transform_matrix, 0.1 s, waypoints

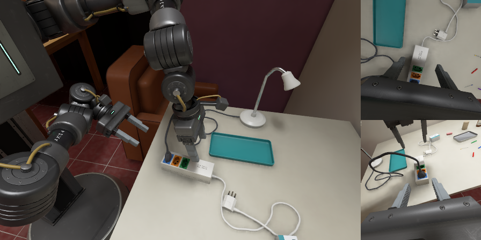R 423 160 124, 86 7 -50, 8 -100 0, 55. L 615 179 143, 26 3 -96, 11 -99 0, 78. Camera 718 -163 569, -31 67 -67, 91 41 -2
right matrix: 0.497 0.077 0.865 0.423 0.038 -0.997 0.067 0.160 0.867 -0.001 -0.498 0.124; gripper: 0.055
left matrix: 0.959 0.110 0.262 0.615 0.106 -0.994 0.029 0.179 0.264 0.000 -0.965 0.143; gripper: 0.078

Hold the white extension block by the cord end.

done
